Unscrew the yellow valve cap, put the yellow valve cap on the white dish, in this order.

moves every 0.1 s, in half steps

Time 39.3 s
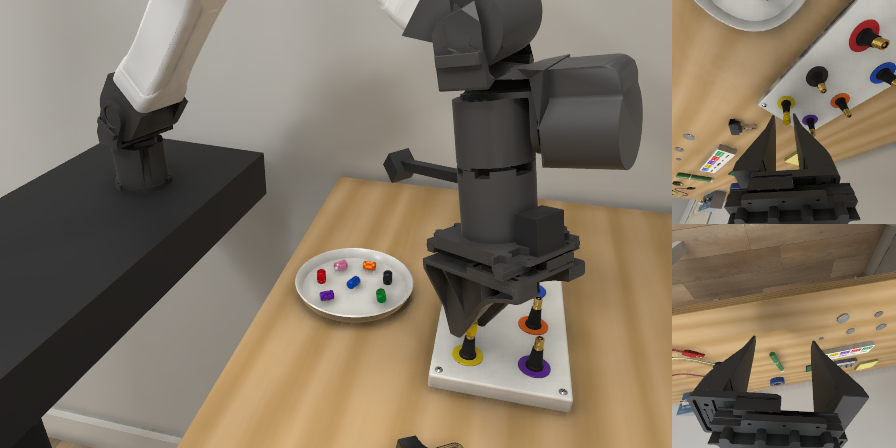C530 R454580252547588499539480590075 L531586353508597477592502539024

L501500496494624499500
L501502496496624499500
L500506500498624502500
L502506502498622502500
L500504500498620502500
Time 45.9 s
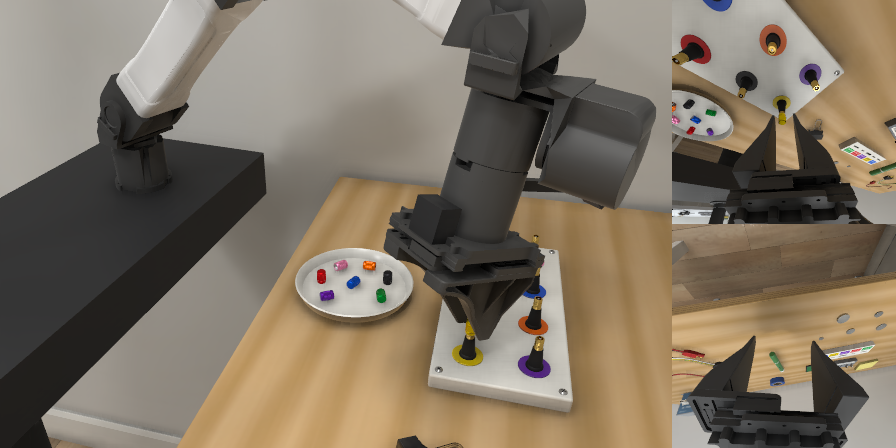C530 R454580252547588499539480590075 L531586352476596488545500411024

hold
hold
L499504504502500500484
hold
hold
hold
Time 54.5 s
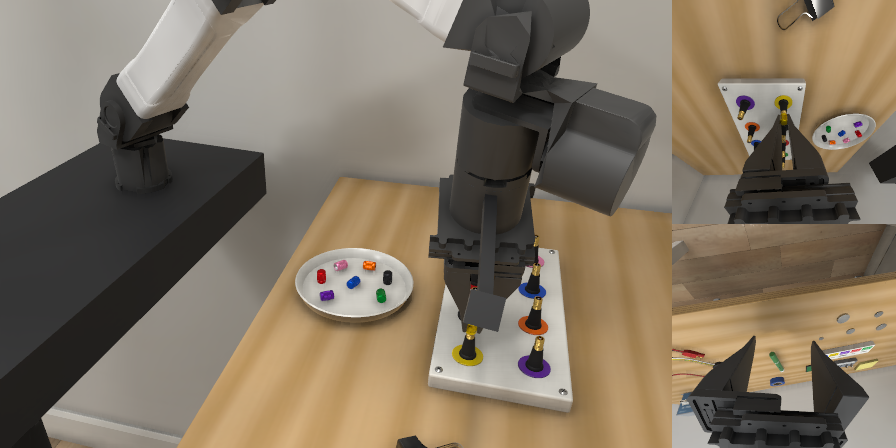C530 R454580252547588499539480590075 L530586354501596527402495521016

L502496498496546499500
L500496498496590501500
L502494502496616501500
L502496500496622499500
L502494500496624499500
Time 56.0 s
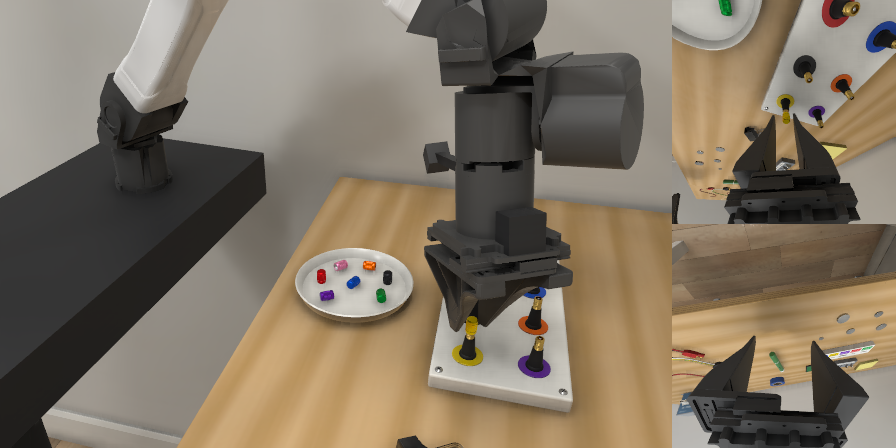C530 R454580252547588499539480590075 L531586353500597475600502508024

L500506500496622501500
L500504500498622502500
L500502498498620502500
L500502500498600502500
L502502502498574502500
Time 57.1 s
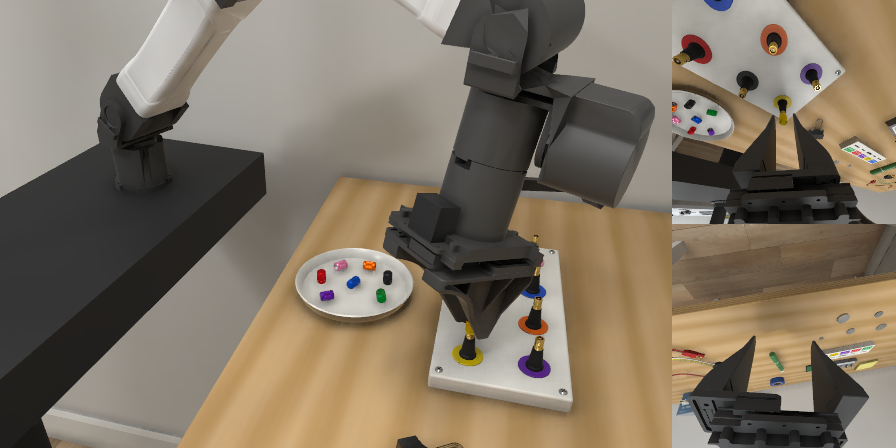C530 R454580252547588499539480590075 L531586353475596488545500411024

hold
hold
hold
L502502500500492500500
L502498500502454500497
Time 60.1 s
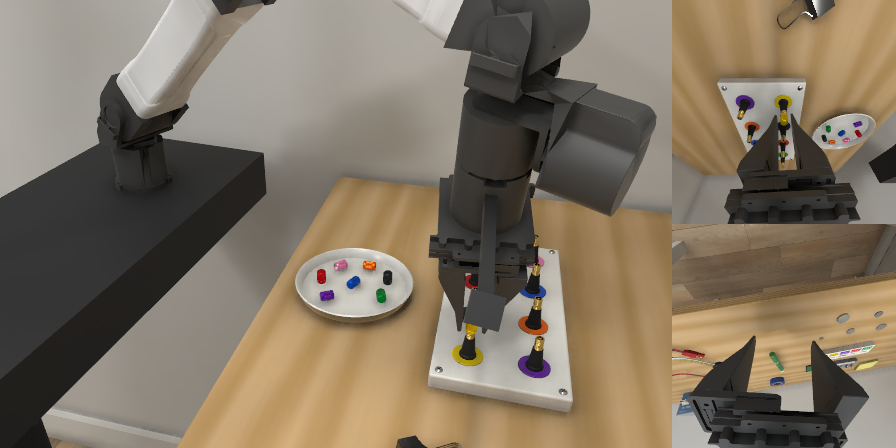C530 R454580252547588499539480590075 L531586354501596527402495521024

L499494496498548500500
L500494498496590499500
L502494500496616501500
L502494500496622501500
L500496498494624499500
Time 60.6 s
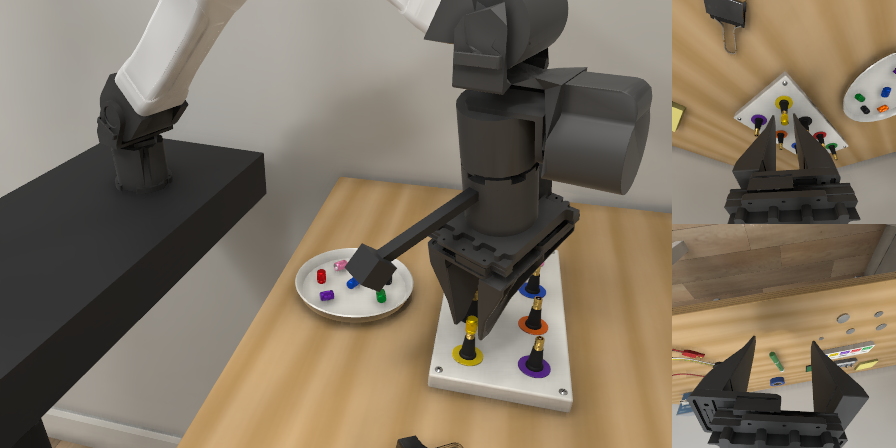C530 R454580252547588499539480590075 L531586354518597515448497585024

L500496498494624499500
L501494496494626499500
L503494495496626499500
L502494498496624499500
L504496501496624501500
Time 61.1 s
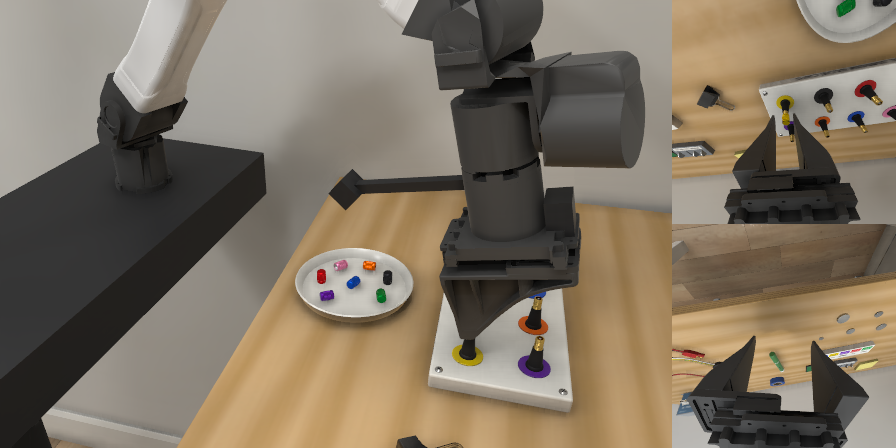C530 R454580252547588499539480590075 L531586353519597489550500586024

L500496498494622501500
L500498498494622499500
L502500498494622499500
L500502500496624499500
L502504498496624501500
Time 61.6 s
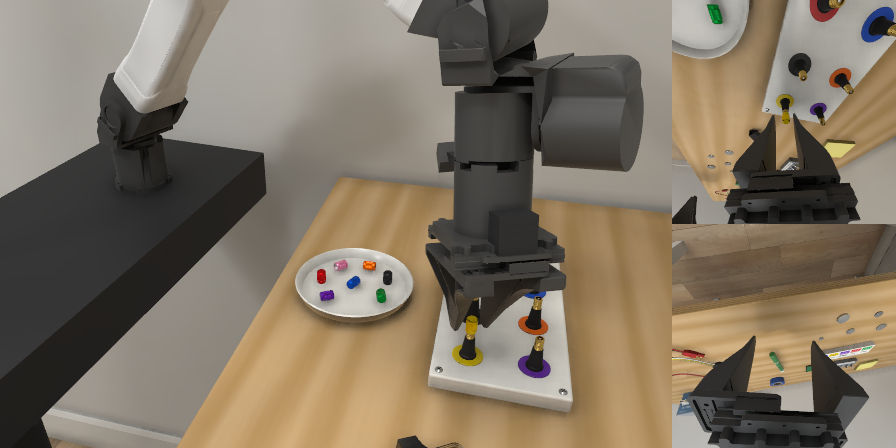C530 R454580252547588499539480590075 L531586353498597475600501498024

L502506500498622502500
L500504500498622502500
L498504502498618502500
L500502502498600502500
L500502500498574502500
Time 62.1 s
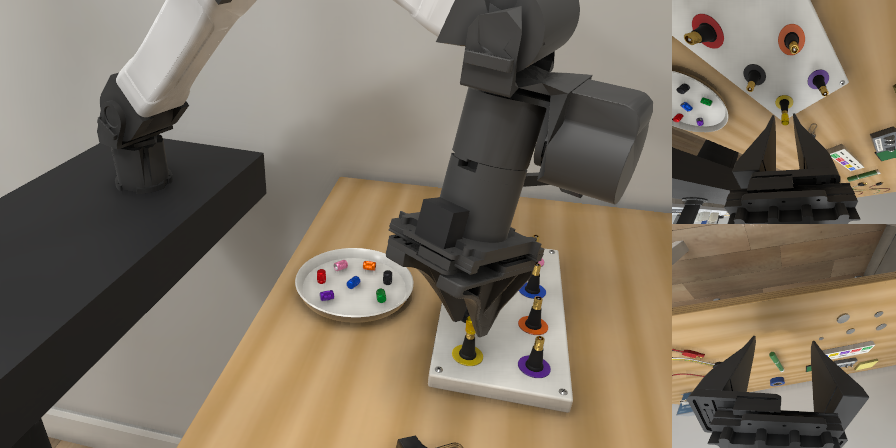C530 R454580252547588499539480590075 L531586353477596486556501417024

L504502501498542500500
hold
hold
hold
L502504502502500500484
hold
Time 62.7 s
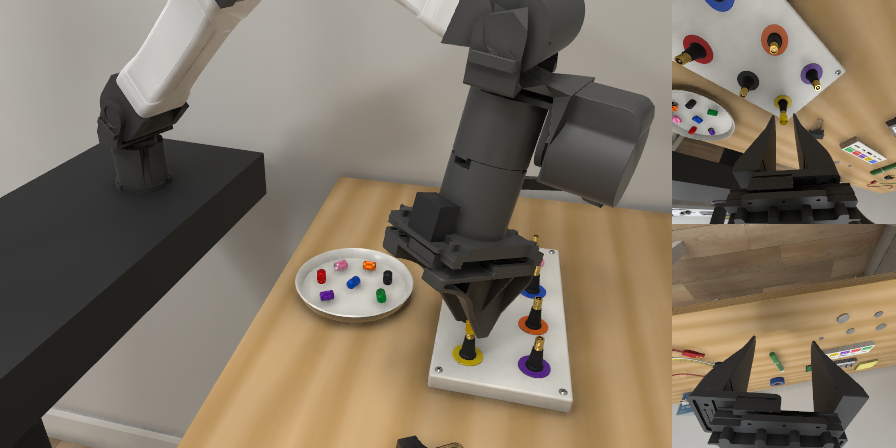C530 R454580252547588499539480590075 L531586353476596488545501411020

hold
hold
L502500502500474500500
L502496502502430500497
L500494502504394501500
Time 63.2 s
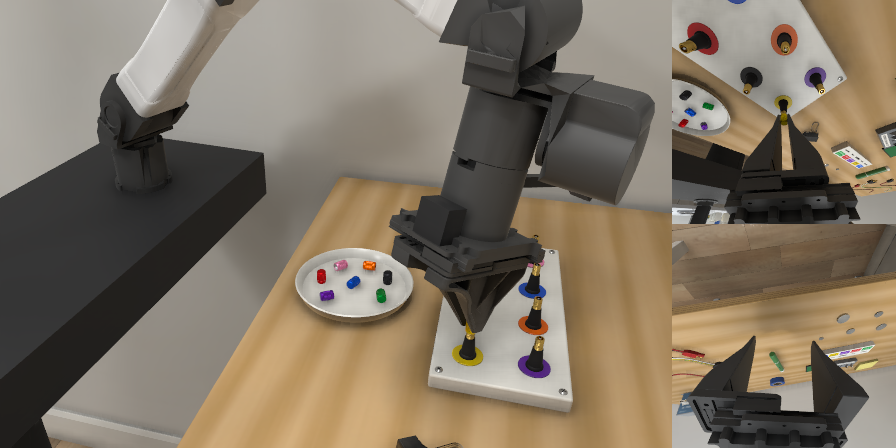C530 R454580252547588499539480590075 L532586353479596484562501422009

L500494502504378501500
L501494504502376500500
L500494502502376500500
L496494499502376500500
L500494502502376500500
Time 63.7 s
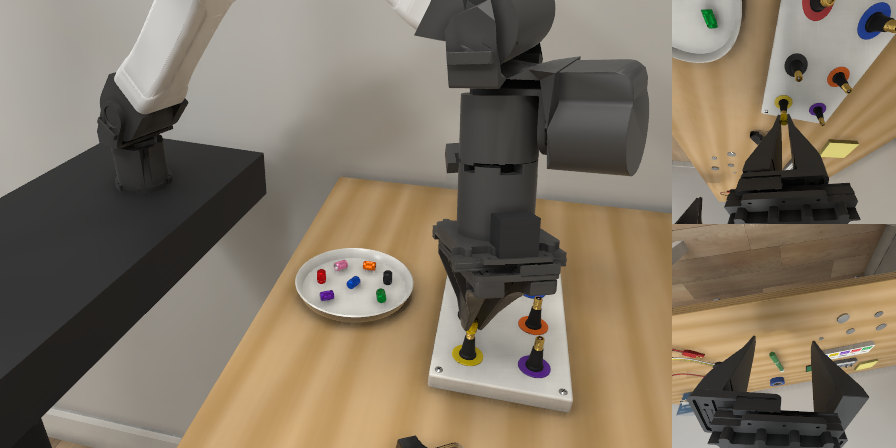C530 R454580252547588499539480590075 L532586353502597476599502515009

L498494502502376500500
L498494502502376500500
L498494502502374498500
L498496502502376498500
L498498500502378498500
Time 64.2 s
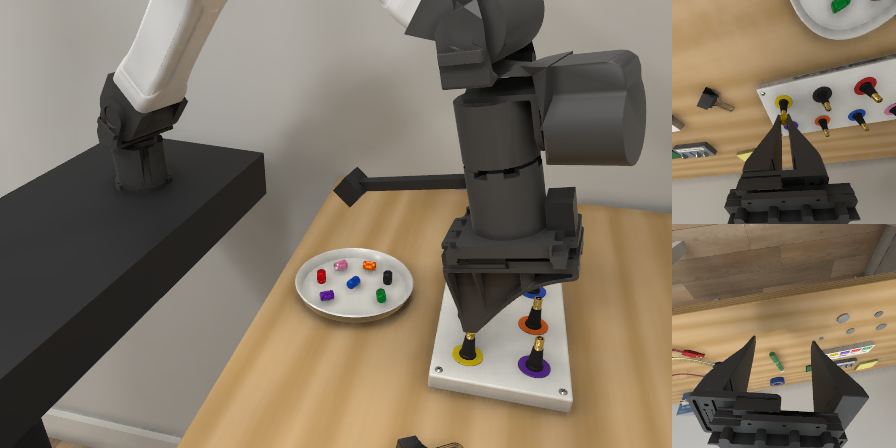C530 R454580252547588499539480590075 L532586353521597492535500594009

L496496499502376498500
L496494499504376499500
L498492500504378499500
L498490500504376501500
L496488499504378499500
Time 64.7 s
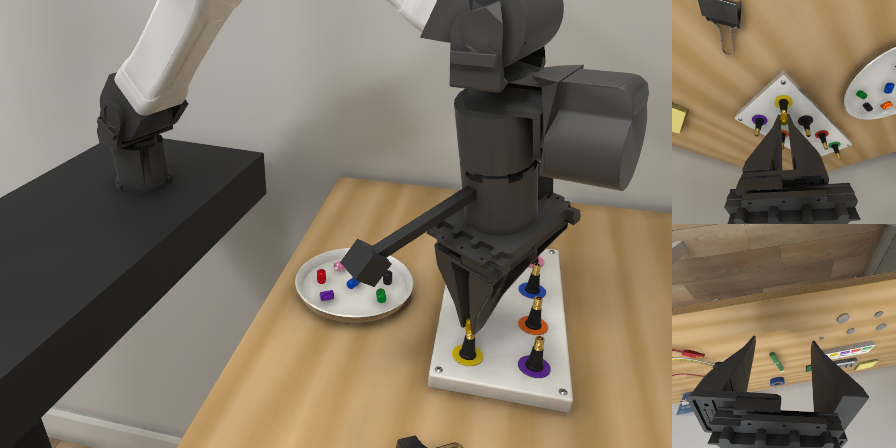C530 R454580252547588499539480590075 L531586354516597518435496576009

L495486497504390499500
L498486500502412498500
L498486498502442498500
hold
L502486500500492498500
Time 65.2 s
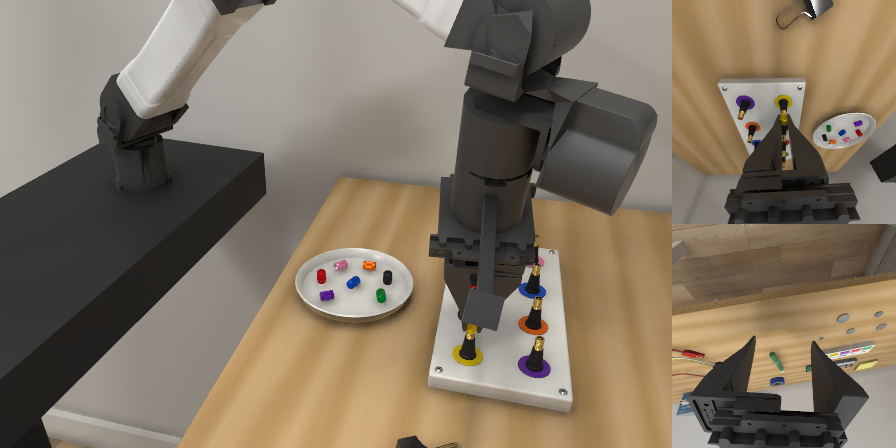C530 R454580252547588499539480590075 L530586354501596527402495521009

hold
hold
L500492498498500500515
L500496498498508500500
L501496496498546500500
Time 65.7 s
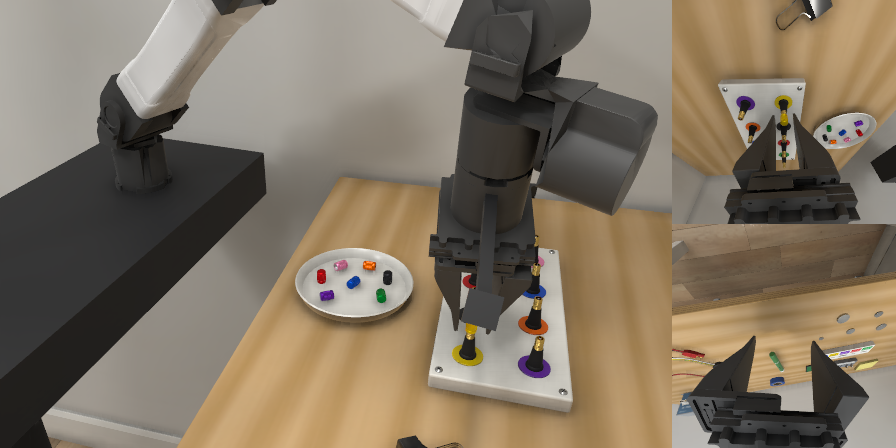C530 R454580252547588499539480590075 L531586353503596526403496525024

L500494500496590501500
L502494502496616501500
L500494498496624501500
L504496501494624499500
L502494498494624499500
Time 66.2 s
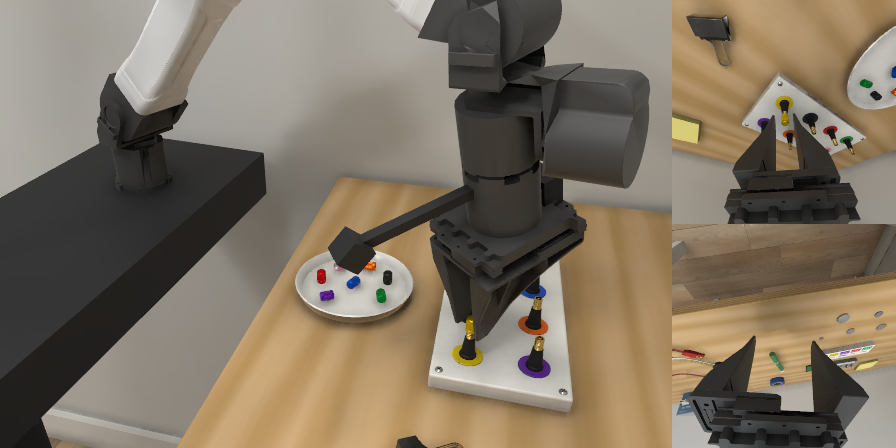C530 R454580252547588499539480590075 L531586354520597510467497595024

L500494498494624499500
L503494497494626499500
L502494498494622499500
L502496498494622499500
L502498498496624499500
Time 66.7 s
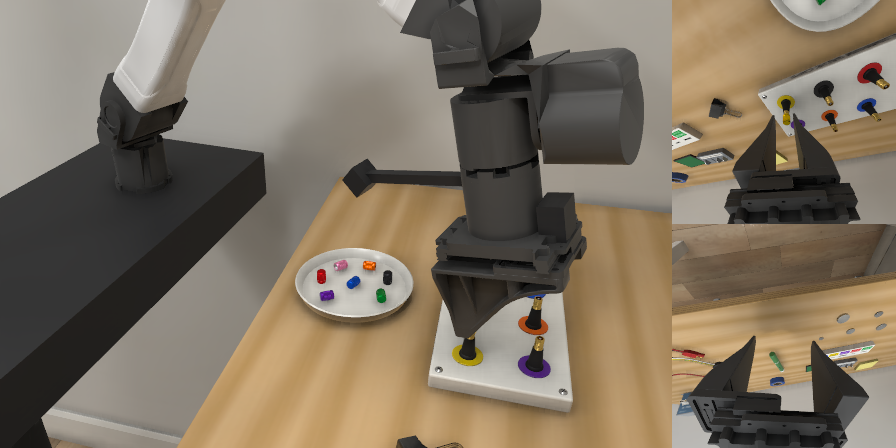C530 R454580252547588499539480590075 L531586353516597484568501574024

L502500498496624499500
L504500501496622499500
L502506498496622501500
L502508498496624501500
L500508500498624502500
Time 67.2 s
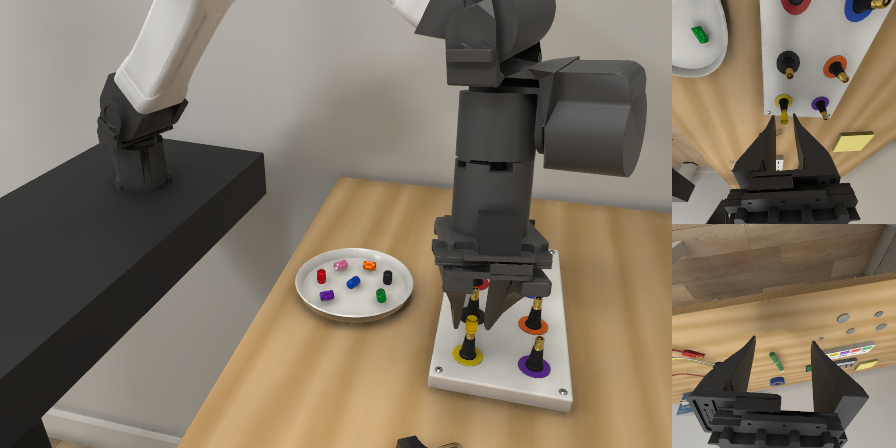C530 R454580252547588499539480590075 L532586353493597475597501477024

L500504502498622502500
L500502500498618502500
L500500500496600501500
L502502500498574500500
L500502500498540500500
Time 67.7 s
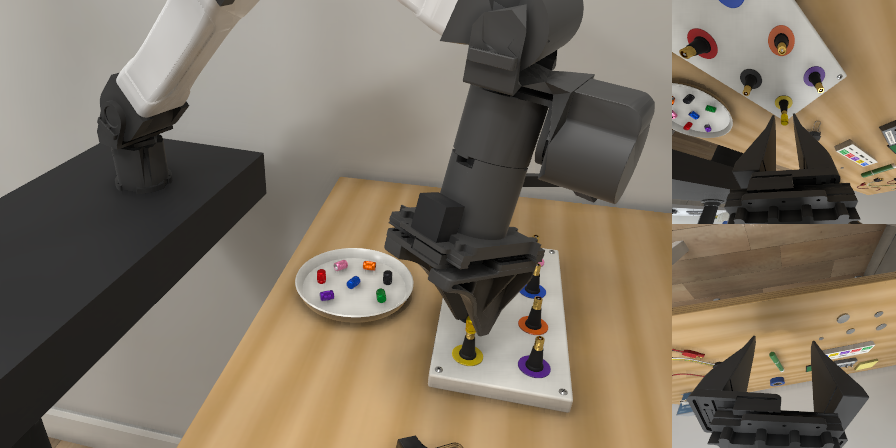C530 R454580252547588499539480590075 L531586353476596487548501412024

L503504503500516500500
hold
hold
L502502502500500500484
hold
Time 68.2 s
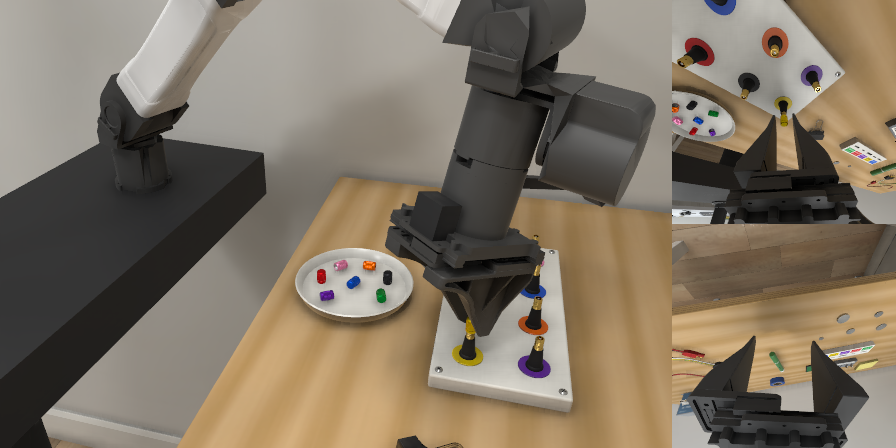C530 R454580252547588499539480590075 L532586353476596488545500411011

L500502502502500500500
hold
L502502500502492500500
L502496500502452500497
L502492502502408500500
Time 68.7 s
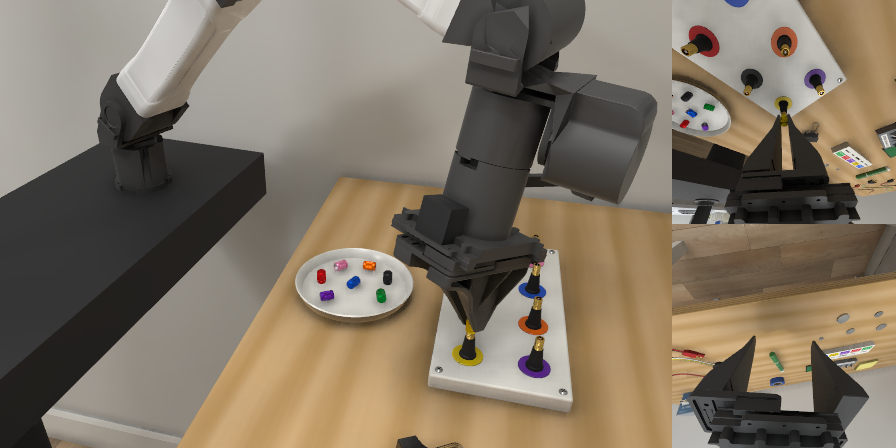C530 R454580252547588499539480590075 L532586353478596484562501422009

L498492500502384500500
L500494502502376500500
L498494498502376500500
L498492498502376500500
L498492500502376500500
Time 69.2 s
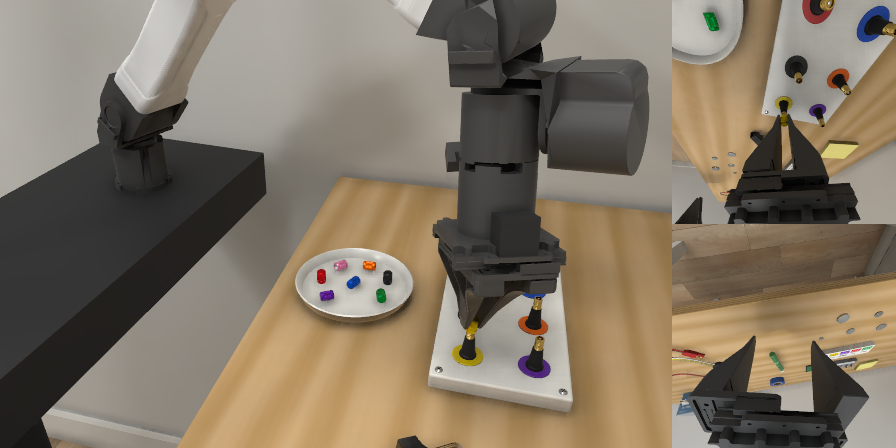C530 R454580252547588499539480590075 L532586353501597476599502515009

L498492498500376498500
L500492498500376498500
L500492498502378498500
L499494496502376498500
L501494496503378497500
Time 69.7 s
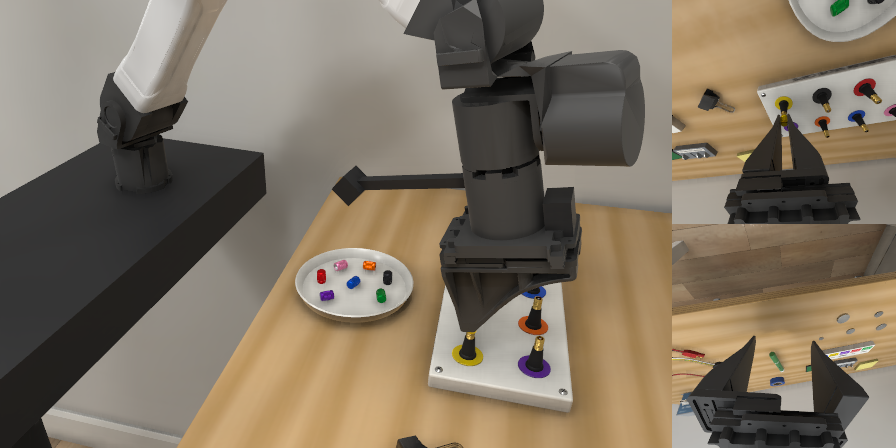C530 R454580252547588499539480590075 L531586354520598493535500594009

L500494498503376497500
L500494498503376497500
L502492498504376499500
L502490500504378499500
L498486498505378497500
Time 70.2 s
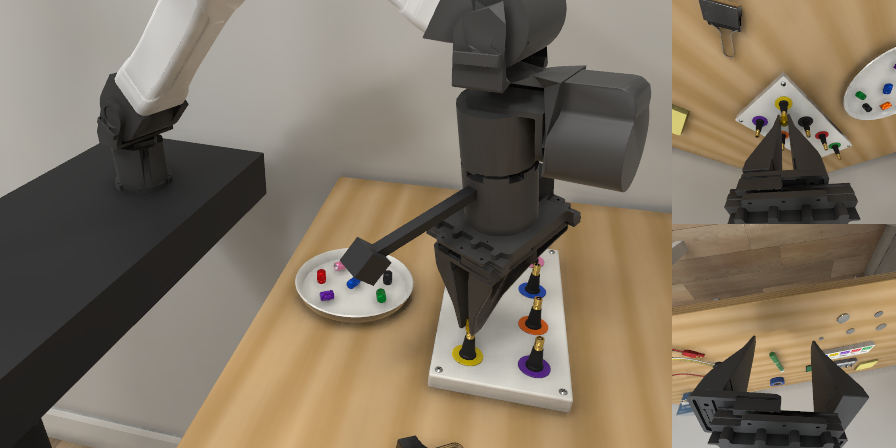C530 R454580252547588499539480590075 L531586354515597518435496576009

L498486500507380497500
L502484502507400497500
L500484500505426497500
L502484502503458497500
hold
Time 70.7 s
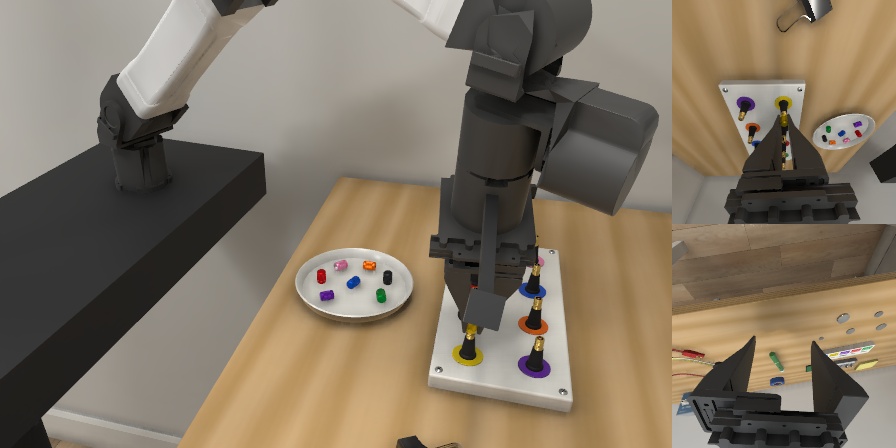C530 R454580252547588499539480590075 L530586353501596527402495521009

hold
L502490502500500498515
L502496502500508498500
L500496500498548500500
L502494502498590502500
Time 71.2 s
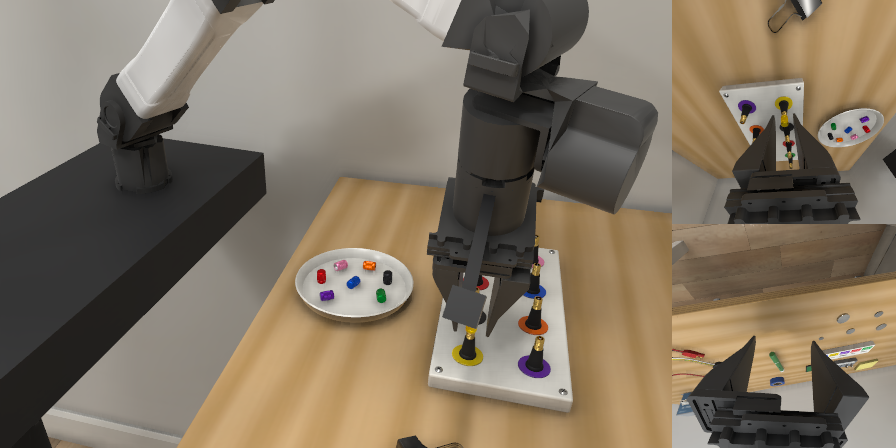C530 R454580252547588499539480590075 L531586353506597525408495539024

L500492500496618501500
L503494503494622499500
L500496500494624499500
L502494498496626499500
L502494498496624499500
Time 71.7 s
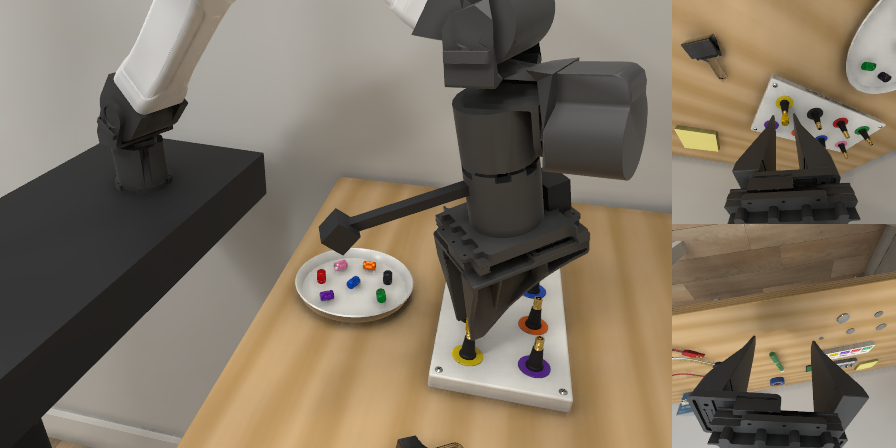C530 R454580252547588499539480590075 L531585353522597505489498599024

L504494501494622499500
L500496498494622501500
L503496497494624501500
L502496498494622499500
L502498498494622499500
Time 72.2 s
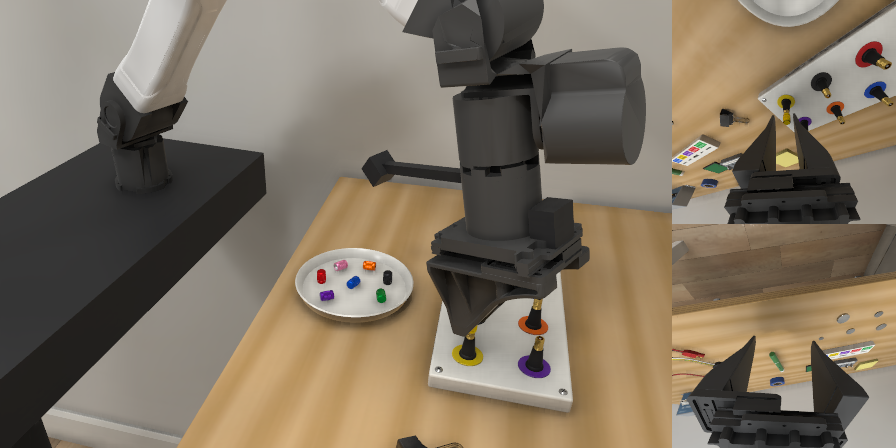C530 R454580252547588499539480590075 L531586353512597480581502558024

L502502498494624499500
L502502498496624499500
L502504498496624499500
L502506498496622501500
L500506500498624502500
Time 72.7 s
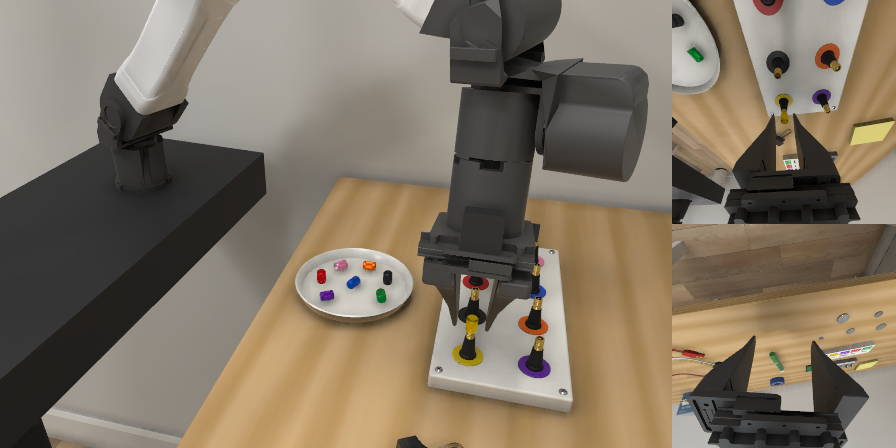C530 R454580252547588499539480590075 L532586353488597477590501457024

L500504500498620502500
L500502502498600502500
L500502500498572502500
L500502500498542500500
hold
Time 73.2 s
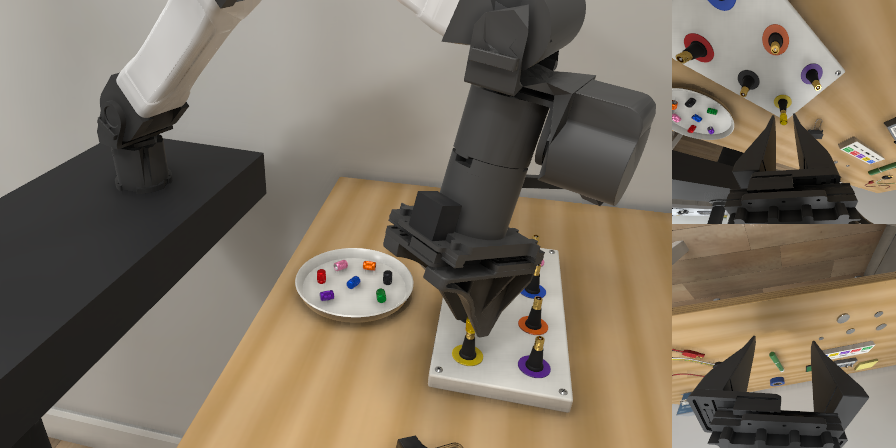C530 R454580252547588499539480590075 L531586353476596488545500411024

hold
hold
L502504502502500500484
hold
hold
hold
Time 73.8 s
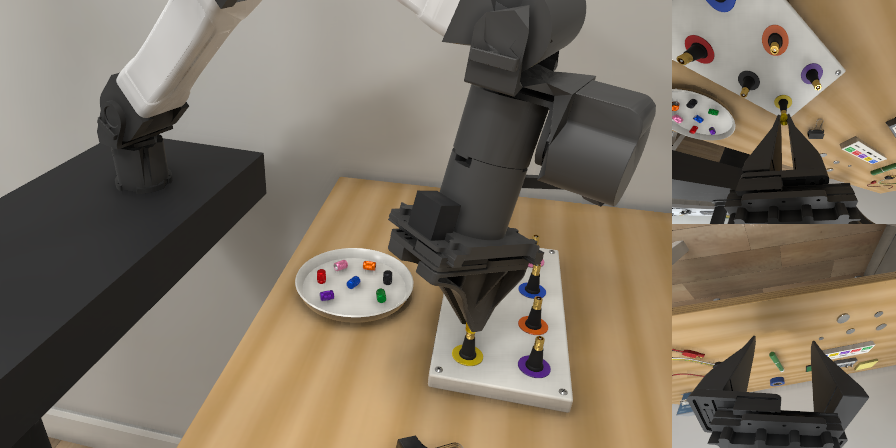C530 R454580252547588499539480590075 L531586353475596488545501411010

L502500500502474500500
L502496500502430500497
L503494505504394501500
L500494500502380500500
L500494500502376500500
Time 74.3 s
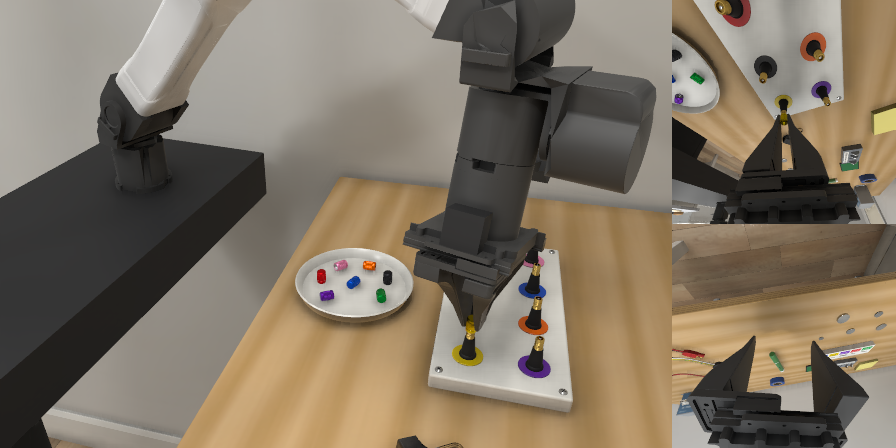C530 R454580252547588499539480590075 L532586353486597478588502453009

L498494500502376500500
L498494500502376500500
L500494502502374500500
L498494502502376500500
L498494500502376498500
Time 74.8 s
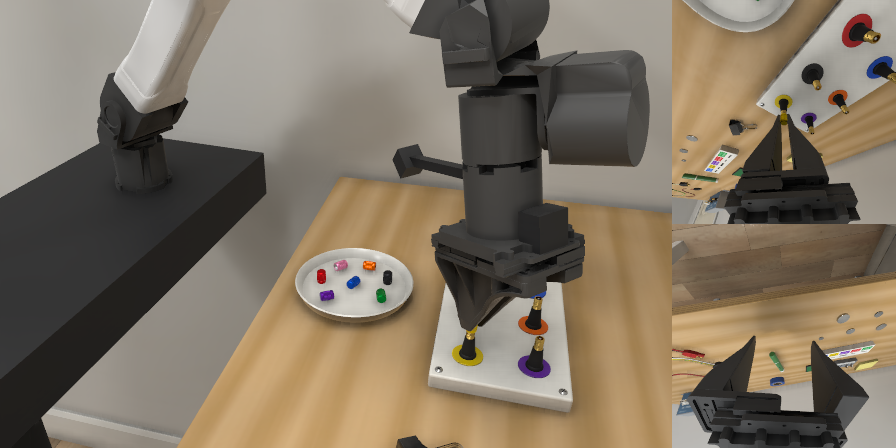C530 R454580252547588499539480590075 L532586353511597480584502554009

L498494500502376498500
L498496500502378498500
L498496500502376498500
L498496500502376498500
L498494500504376499500
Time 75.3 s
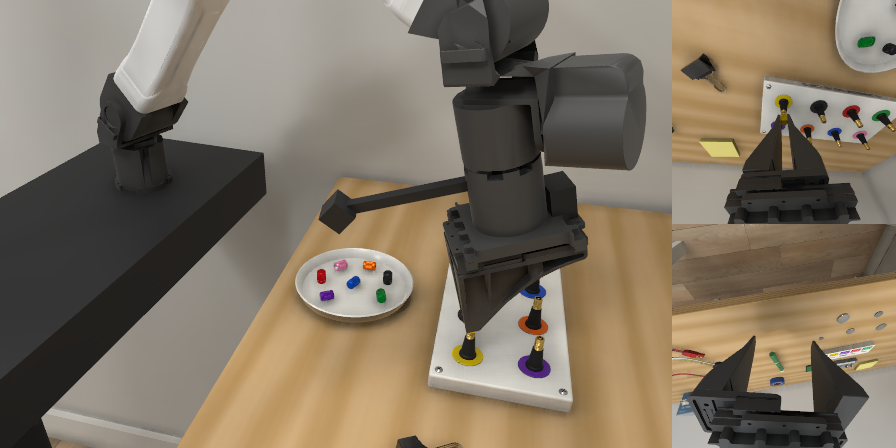C530 R454580252547588499539480590075 L531586354522597503493499600009

L498492498504378499500
L498490500504376499500
L498488500505376497500
L497486497505390497500
L498486498504412499500
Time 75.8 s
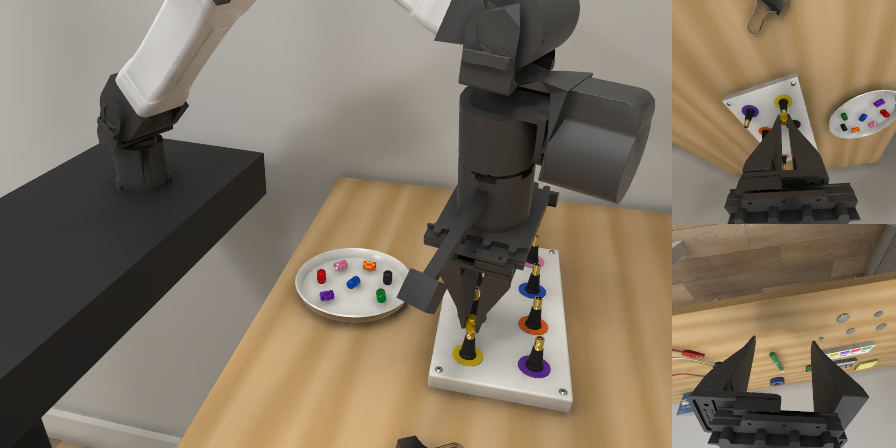C530 R454580252547588499539480590075 L530586354507597525411495545009

L500486500502444498500
L500486498500474498500
L500486498500492498500
L500486498
hold
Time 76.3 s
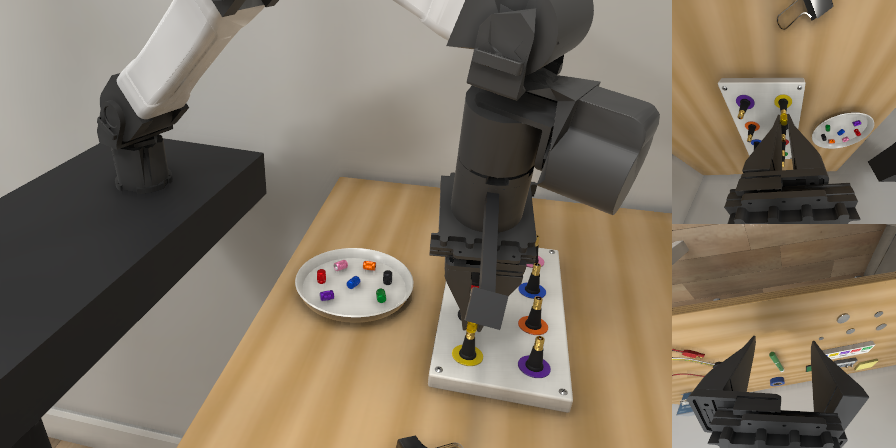C530 R454580252547588499539480590075 L530585354500596527402495521009

L502490498498500498515
L502496500
L502498500498524500500
L498496500496570501500
L500494498496606501500
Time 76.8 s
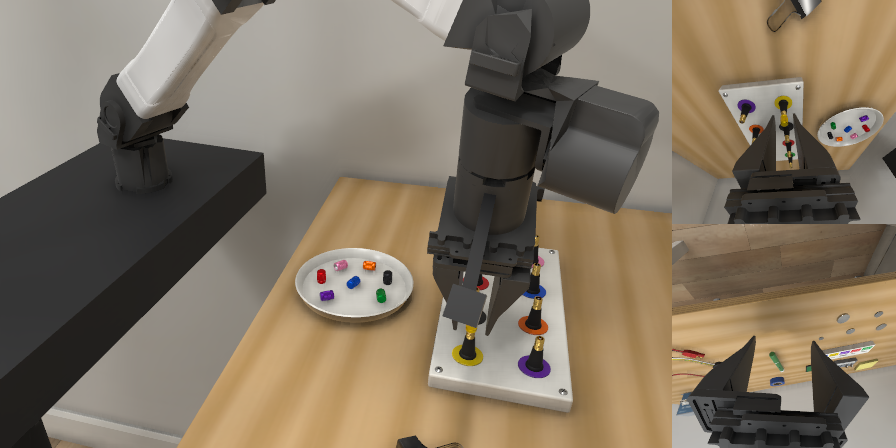C530 R454580252547588499539480590075 L531586354505597525408495539024

L500494498496622499500
L506494501494622499500
L503494503494624499500
L501494496494626499500
L501494496494626499500
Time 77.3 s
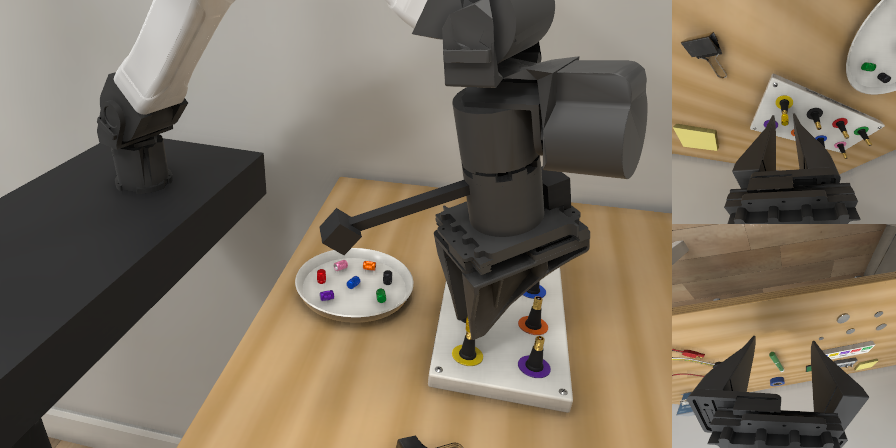C530 R454580252547588499539480590075 L531585353522598504488498599024

L502494498494624499500
L502494498494624499500
L502496498494624499500
L502498498496622499500
L502498498496622499500
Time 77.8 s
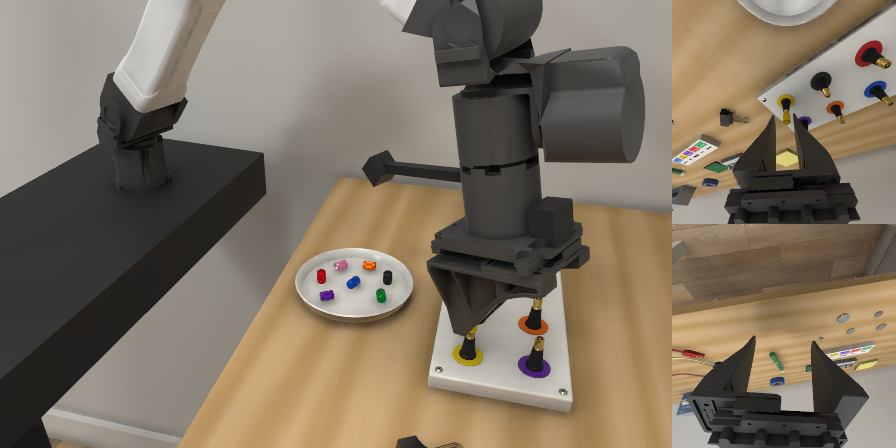C530 R454580252547588499539480590075 L531586353512597480581502558024

L504502499494624499500
L502506498494624499500
L500508500498624502500
L500506500498624502500
L500504498498622500500
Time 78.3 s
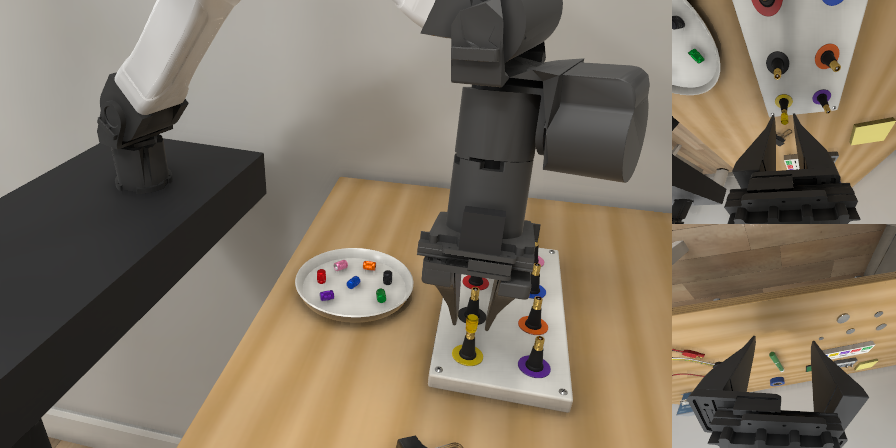C530 R454580252547588499539480590075 L532586353487597477590501457024

L500502500498610500500
L502502502498586500500
L500502498498556502500
L500504498500528502500
hold
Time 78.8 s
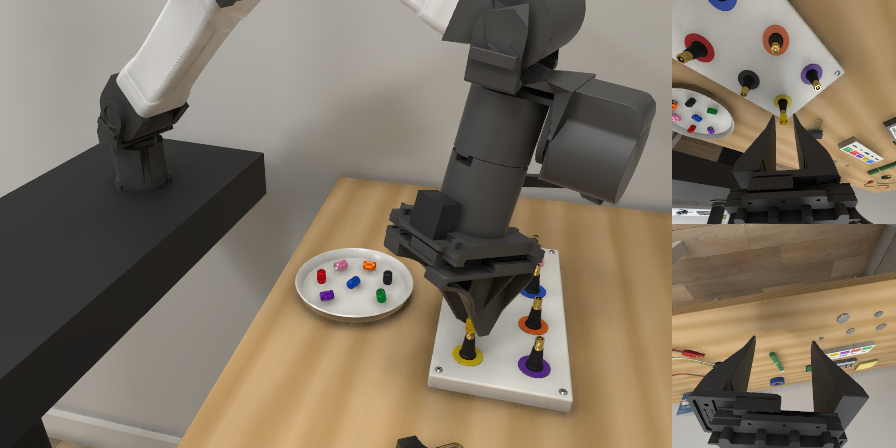C530 R454580252547588499539480590075 L531586353476596488546500411024

hold
hold
L502502502500500498484
hold
L501502506502500500500
hold
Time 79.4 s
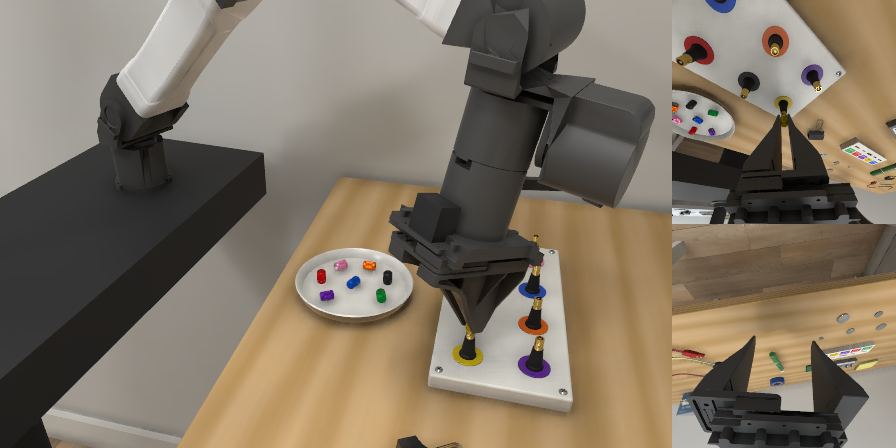C530 R454580252547588499539480590075 L532586353476596488545500411010

L502496500500476500500
L502492498500430500497
L500490500502394500500
L500490500502378500500
L500490502502374500500
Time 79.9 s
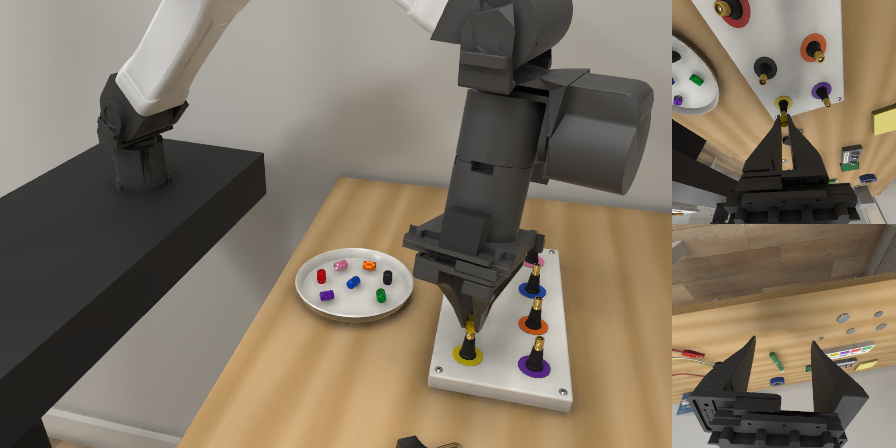C530 R454580252547588499539480590075 L532586353486597478588502453009

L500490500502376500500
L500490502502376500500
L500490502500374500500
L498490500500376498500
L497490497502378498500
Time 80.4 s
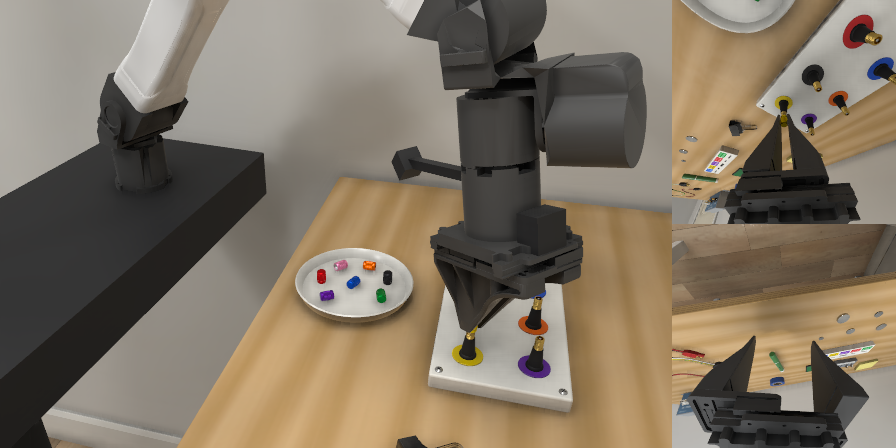C530 R454580252547588499539480590075 L532586353512597480584501554009

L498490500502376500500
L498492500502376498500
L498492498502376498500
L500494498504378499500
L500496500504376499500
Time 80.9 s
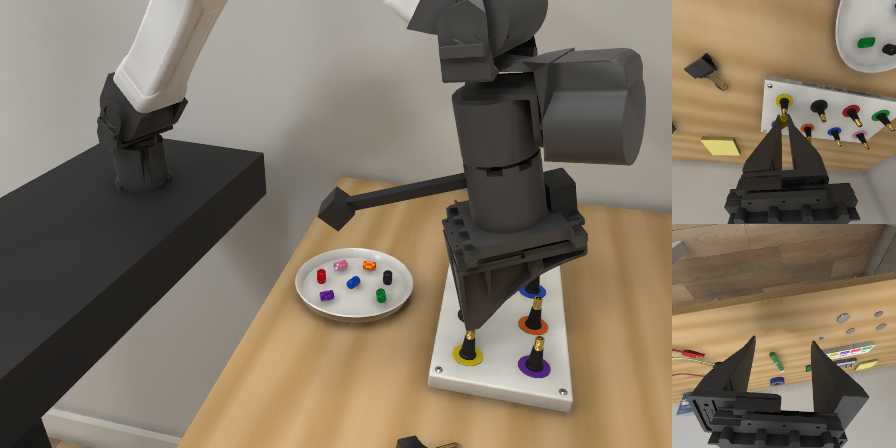C530 R454580252547588499539480590075 L531585353522597502493499600009

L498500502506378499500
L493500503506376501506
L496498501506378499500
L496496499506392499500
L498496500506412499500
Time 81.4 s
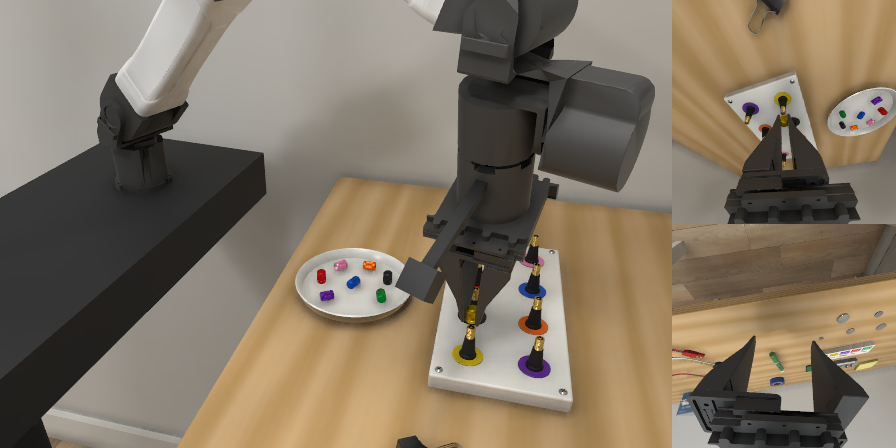C530 R454580252547588499539480590075 L530584354508597524411496545009

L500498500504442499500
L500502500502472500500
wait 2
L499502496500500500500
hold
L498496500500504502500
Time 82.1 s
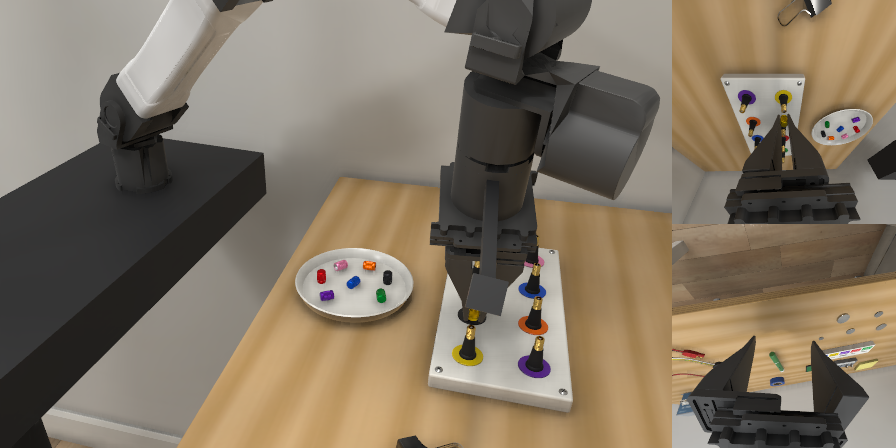C530 R454580252547588499539480590075 L531583354502596527402496521009

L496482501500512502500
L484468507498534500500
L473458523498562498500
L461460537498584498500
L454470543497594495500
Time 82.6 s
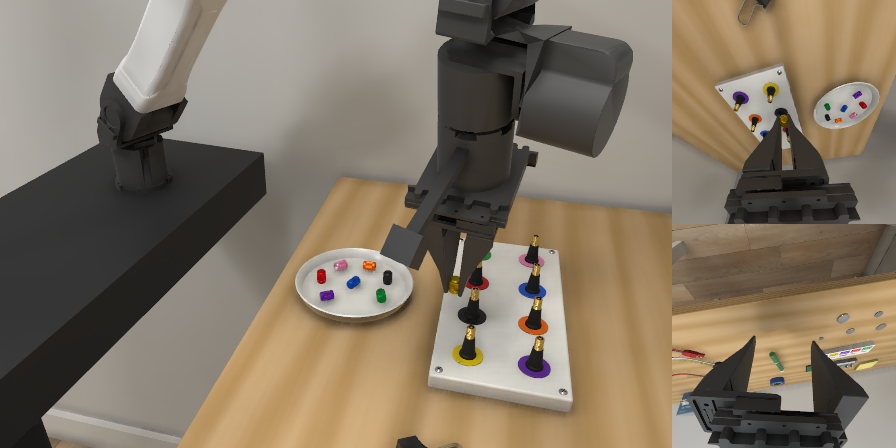C530 R454580252547588499539480590075 L526577358511596524417496555009

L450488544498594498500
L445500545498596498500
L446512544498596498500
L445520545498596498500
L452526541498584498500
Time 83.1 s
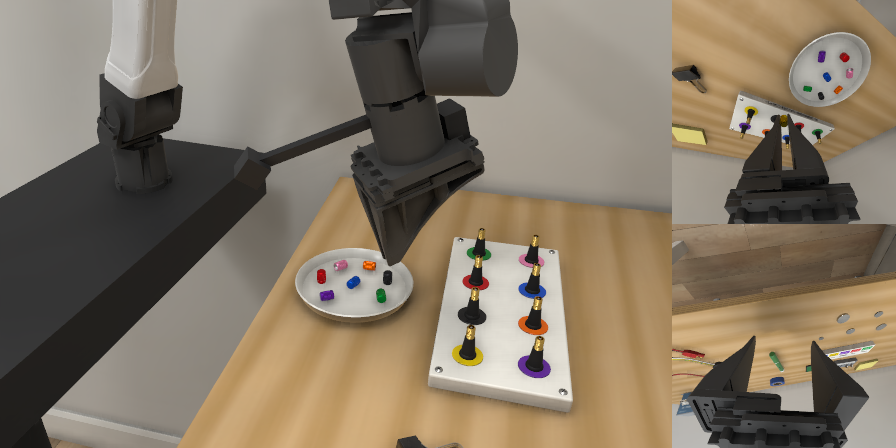C530 R454580252547588499539480590075 L514578369526596505483499599009

L459534536498566498500
L467538530498542498500
L475538521500520500500
L485532511
L493524505
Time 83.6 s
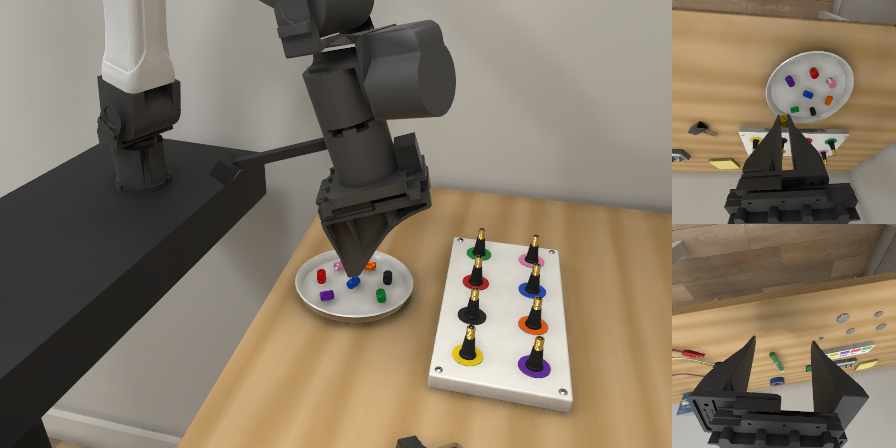C530 R454580252547588499539480590075 L506587375527596496516499599009

L499518504
hold
hold
hold
L495512505
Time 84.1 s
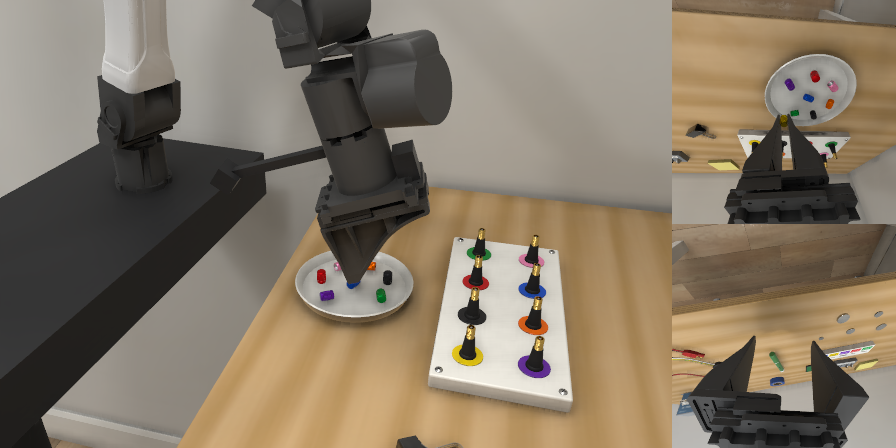C530 R454580252547588499539480590075 L507588376528596496516499599009

L492520509
L492528510
L494530507
L495530503
L496528501
